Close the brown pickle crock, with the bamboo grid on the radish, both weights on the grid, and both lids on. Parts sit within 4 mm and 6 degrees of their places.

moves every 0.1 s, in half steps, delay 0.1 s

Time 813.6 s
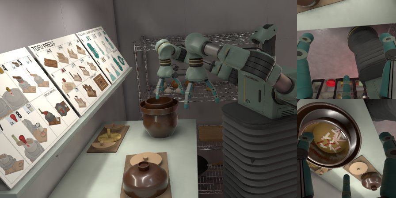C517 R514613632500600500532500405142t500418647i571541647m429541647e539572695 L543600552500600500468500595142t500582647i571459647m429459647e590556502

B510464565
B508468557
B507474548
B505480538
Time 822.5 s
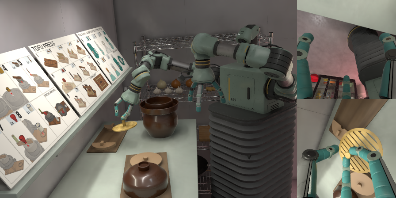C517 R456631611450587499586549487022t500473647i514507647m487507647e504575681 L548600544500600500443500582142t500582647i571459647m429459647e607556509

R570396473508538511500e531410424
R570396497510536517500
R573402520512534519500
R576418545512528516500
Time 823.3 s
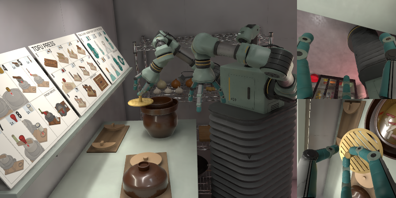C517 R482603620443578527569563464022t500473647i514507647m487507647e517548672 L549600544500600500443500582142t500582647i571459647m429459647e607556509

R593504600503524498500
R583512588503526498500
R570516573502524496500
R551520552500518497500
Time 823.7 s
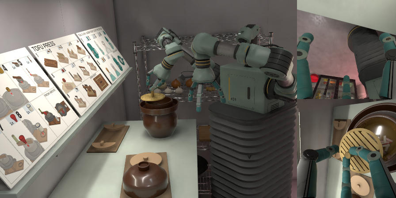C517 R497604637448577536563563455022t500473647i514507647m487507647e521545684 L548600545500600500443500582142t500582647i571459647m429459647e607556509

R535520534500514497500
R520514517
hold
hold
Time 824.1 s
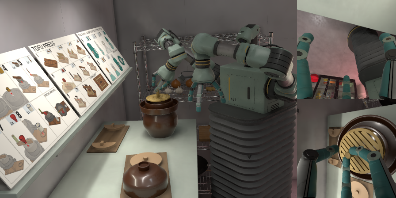C517 R503607643452578540560562450022t500473647i514507647m487507647e521546687 L548600545500600500443500582142t500582647i571459647m429459647e607556509

hold
R503502500
R503506500501500502500
R503512500
R504514499
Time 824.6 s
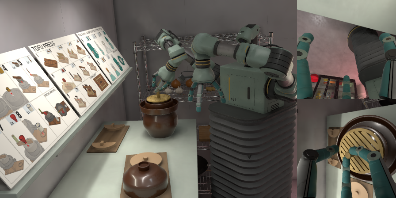C517 R503608643452578540560563450022t500473647i514507647m487507647e521547687 L548600545500600500443500582142t500582647i571459647m429459647e607556509

R504522499
R503528500
R503538500
R503542500
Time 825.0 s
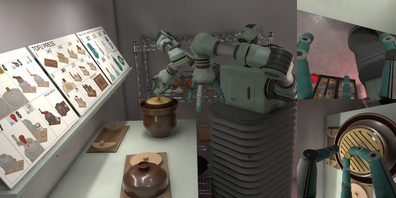C517 R503613643452578540560563451022t500473647i514507647m487507647e518549686 L548600544500600500443500582142t500582647i571459647m429459647e607556509

R503546500
R503544500
R503542500
R503536500
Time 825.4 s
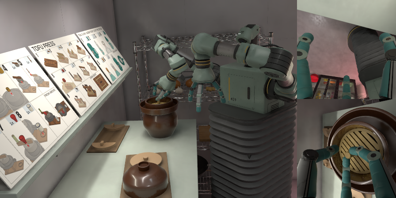C517 R503622643452578541560563451022t500473647i514507647m487507647e514554684 L548600544500600500443500582142t500582647i571459647m429459647e607556509

R503526500
R503518500
hold
R504502499
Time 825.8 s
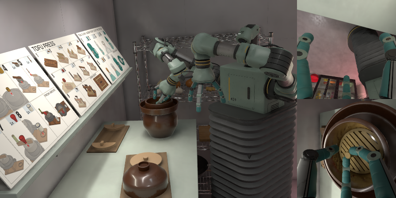C517 R503627643452578540560563451022t500473647i514507647m487507647e511558682 L548600545500600500443500582142t500582647i571459647m429459647e607556509

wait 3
Ri499501500m500501500
Ri499500500
Rt500499500i500501500m500501500
Rt500497500i502501500m499501500
Ri503502500m498502500
Rt500499500
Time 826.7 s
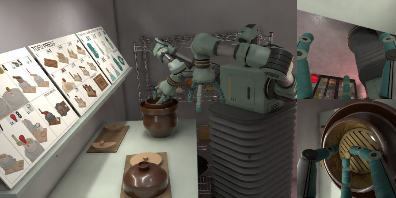C517 R504627643452578540560563450027t500471647i516508647m485508647e511558682 L548600544500600500443500582142t500582647i571459647m429459647e607556509

Rt500503500i503502500m497502500
Rt500505500i504503500m494504500
hold
Ri502502500
R503494500
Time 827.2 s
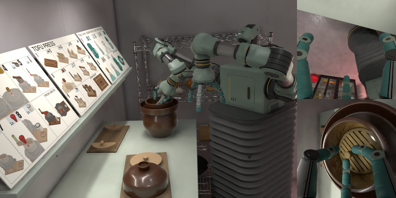C517 R504627643452578540560563450031t500475647i520511647m480511647e511558682 L548600545500600500443500582142t500582647i571459647m429459647e607556509

R503478500m500501499
R500458500
R495446496500496500500
R486448491500492500500
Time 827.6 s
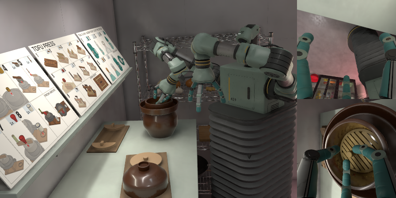C517 R503624643452578540560563450032t500475647i521512647m479512646e513556683 L548600544500600500443500582142t500582647i571459647m429459647e607556509

R464456479500482500500
R438464464500470500500
R410476450498456501500
R390488440498446501500
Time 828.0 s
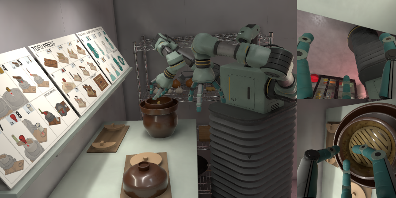C517 R497616639448578535565563456033t500475647i521512647m479513646e516552686 L549600545500600500443500582142t500582647i571459647m429459647e607556509

R378508437498442501500
R375524436497440502500
R378548441495438504500e466572518
R385564446494436505500e466584525
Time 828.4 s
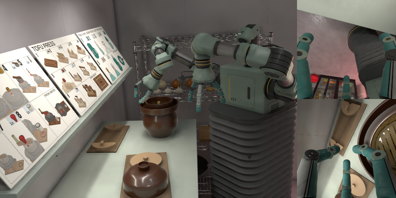C517 R476617628440579516576562480033t500475647i521512647m479513646e513559688 L548600544500600500443500582142t500582647i571459647m429459647e607556509

R397578460491436504500e472594539
R410582473489438506500e478598547
R426582488489440506500e488594554
R439576498489444506500e498584557
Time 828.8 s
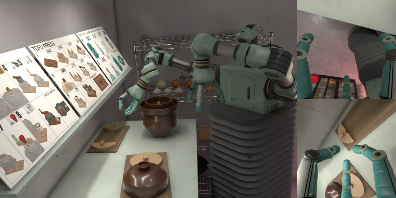C517 R456630619438578489577563507033t500475647i521512647m479513646e508573694 L548600544500600500443500582142t500582647i571459647m429459647e607556509

R453566508489450506500e503574550
R464556512488456507500e508562547
R471548514489462508500
R473542518490464507500
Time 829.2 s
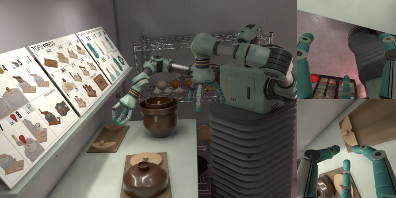C517 R446642619443574465570566527033t500475647i521512647m479513646e508587703 L548600545500600500443500582142t500582647i571459647m429459647e607556509

R473536520492468509500
R470530523490470510500
R469526526490472513500
R467520530490474513500
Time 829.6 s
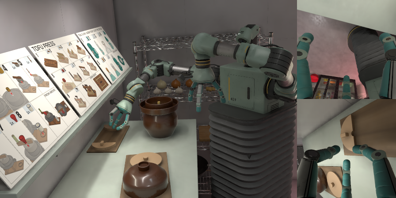C517 R441650622448569450560571536033t500475647i521512647m479513646e510594709 L548600545500600500443500582142t500582647i571459647m429459647e607556509

R469512528491476514500
R469504528491480514500
R472500529492484516500
R473496530492486513500
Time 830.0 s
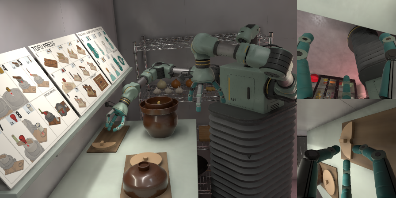C517 R434653626452562438548578540033t500475647i521512647m479513646e511598712 L548600545500600500443500582142t500582647i571459647m429459647e607556509

R476494535492486513500
R478492537494486512500
R481492544497484512500
R483490550498482511500
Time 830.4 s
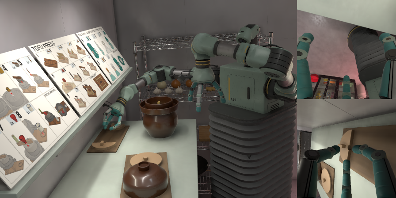C517 R429652633453555431537584540033t500475647i521512647m479513646e513605715 L548600545500600500443500582142t500582647i571459647m429459647e607556509

R486490565502478509500
R493492578505476506500
R503496590511472502500
R513500598516470498500
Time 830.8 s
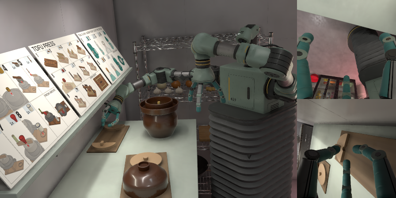C517 R426651643458553426529585545033t500475647i521512647m479513646e514607716 L548600545500600500443500582142t500582647i571459647m429459647e607556509

R522506599522468493500
R526510595525468494500
R527514582527472492500
R526516568522476493500
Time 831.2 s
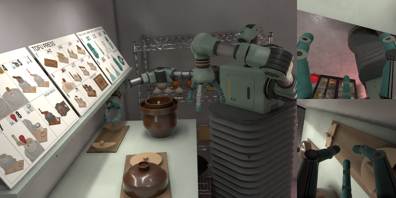C517 R429653661474563427521578559033t500475647i521512647m479513646e514607716 L548600545500600500443500582142t500582647i571459647m429459647e608556509

R521516544518484494500
R516514528512490496500
R510508513
hold
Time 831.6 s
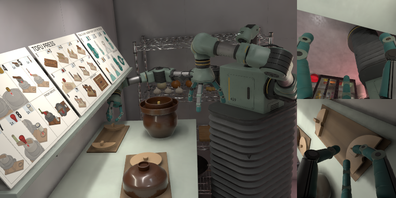C517 R432657671484571432516570570033t500475647i521512647m479513646e512606714 L548600545500600500443500582142t500582647i571459647m429459647e608556509

hold
hold
R502506496503498500500
R502514493
R502522489
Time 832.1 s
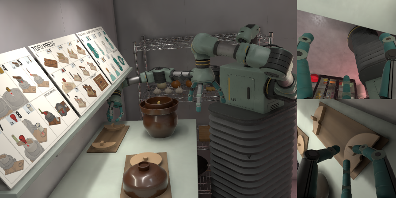C517 R433658672485572433516569571033t500475647i521512647m479513646e512606714 L548600545500600500443500582142t500582647i571459647m429459647e608556509

R502520489
R501514492
R504510495
hold
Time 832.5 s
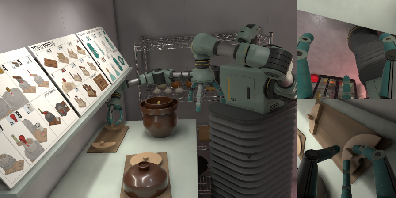C517 R432662670486573433515568571033t500475647i521512647m479513646e511608712 L548600545500600500443500582142t500582647i571459647m429459647e608556509

hold
hold
Ri491495500m507495501
hold
Ri491495500m507495501
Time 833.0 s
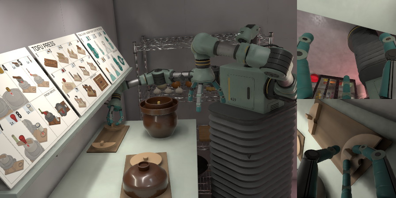C517 R432663670486573433515568571031t500475647i520511647m480512647e511608712 L548600545500600500443500582142t500582647i571459647m429459647e608556509

Ri495497499m507496499
Ri492496498
Ri490495496m507497498
Ri487495494m510496497
Ri486495493m513495495
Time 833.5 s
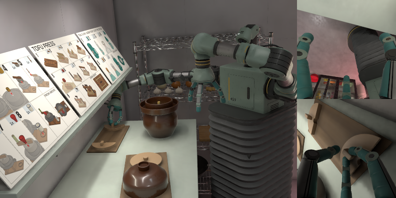C517 R432663670486573433515568571019t500475647i512506648m486507648e511608712 L548600545500600500443500582142t500582647i571459647m429459647e608556509

Rm516496494
Ri486497493m518496492
Ri486498493m519498491
hold
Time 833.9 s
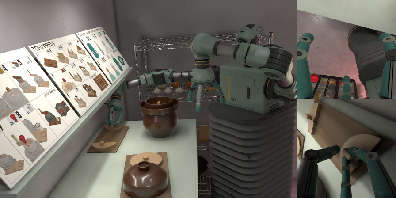C517 R432663670486573433515568571018t500475647i512505648m487505648e511608712 L548600545500600500443500582142t500582647i571459647m429459647e608556509

hold
hold
hold
hold
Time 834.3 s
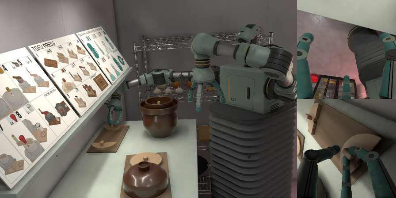C517 R432663670486573433515568571019t500475647i513506648m488506648e511608712 L548600545500600500443500582142t500582647i571459647m429459647e608556509

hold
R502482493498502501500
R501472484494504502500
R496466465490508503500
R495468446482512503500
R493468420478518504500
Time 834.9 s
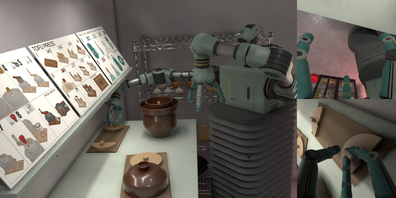C517 R431660667484571431517570569019t500475647i513506648m489507648e511608713 L548600545500600500443500582142t500582647i571459647m429459647e608556509

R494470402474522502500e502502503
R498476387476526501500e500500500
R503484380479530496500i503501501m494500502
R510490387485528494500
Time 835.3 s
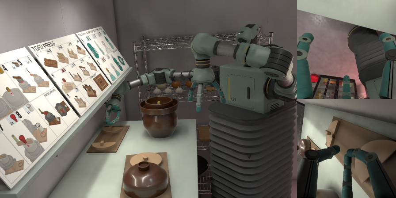C517 R429655651474561425523580556011t500475647i507505645m496506645e512608714 L548600545500600500443500582142t500582647i571459647m429459647e608556509

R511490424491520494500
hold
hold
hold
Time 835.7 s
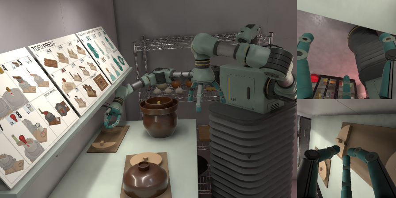C517 R430654636466557425533582547015t500476647i510506646m491505646e512607714 L548600544500600500443500582142t500582647i571459647m429459647e607556509

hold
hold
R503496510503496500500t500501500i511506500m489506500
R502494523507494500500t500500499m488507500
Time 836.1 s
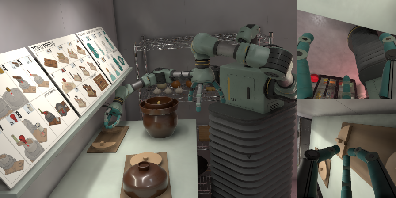C517 R430654636466556425533582547016t500475647i510506646m490506646e512607714 L548600545500600500443500582142t500582647i571459647m429459647e607556509

R503494540510488500500t500500499
R504494552513486500500t500499500
R504496562516484501500
R504498565517482500500
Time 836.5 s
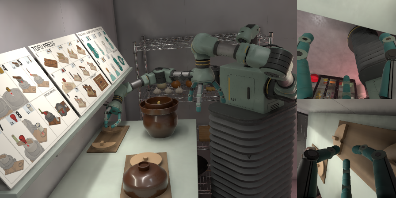C517 R430654642470560426530580553032t500476646i520512646m479512646e512607714 L548600545500600500443500582142t500582647i571459647m429459647e607556509

R504504565517482500500
R503508560516484501500
R502508553516486501500
R504508545513488500500
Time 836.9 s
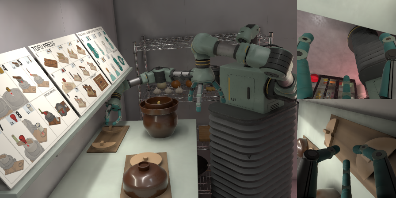C517 R430655654478567430524574563033t500475646i521512646m478512646e512606713 L548600545500600500443500582142t500582647i571459647m429459647e608556509

R504506535510490500500
R504504525507494500500
R504500515504496502500
R504498505
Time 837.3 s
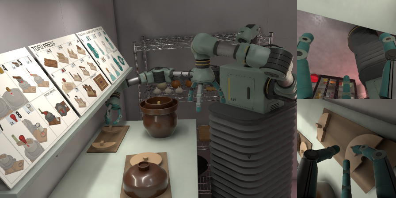C517 R430657661482572433520569569033t500475646i521512646m478512646e511605712 L548600545500600500443500582142t500582647i571459647m429459647e608556509

hold
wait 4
R504498499
hold
hold
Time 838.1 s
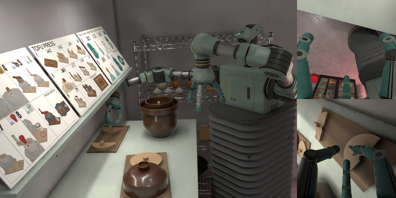C517 R431658662482572433518569570033t500475646i521512646m478512646e511606712 L548600545500600500443500582142t500582647i571459647m429459647e608556509

R503496500
hold
hold
R502504496502500499500
R502512493
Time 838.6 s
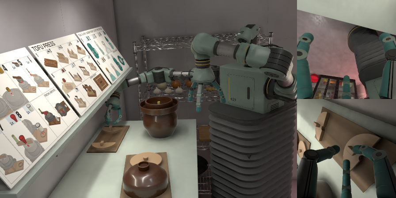C517 R430658662482572433519569570033t500475646i521512646m478512646e511606712 L548600545500600500443500582142t500582647i571459647m429459647e608556509

R503518490
R502518489
R501514492500500500500
R502510493
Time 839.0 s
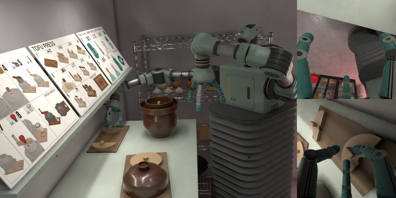C517 R430662660482573434519569570033t500475646i521512646m478512646e510607710 L548600545500600500443500582142t500582647i571459647m429459647e608556509

hold
hold
hold
Ri492496501m508495500
Ri493496501m507496501
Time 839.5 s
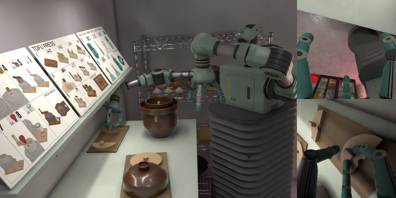C517 R430663660482573434519569570033t500475646i521512646m479512646e510608710 L548600545500600500443500582142t500582647i571459647m429459647e608556509

Ri492495500m508496501
Ri494496499m507496499
Ri492495498m505497499
Ri489494497m505497499
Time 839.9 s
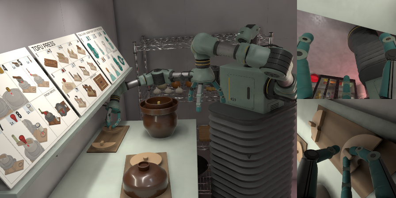C517 R430663660482573434519568570021t500475647i514508648m487507647e510608710 L548600545500600500443500582142t500582647i571459647m429459647e608556509

Ri488495496m507496498
Ri486495494m511496496
Ri486495493m515496494
Ri487497493m518497491
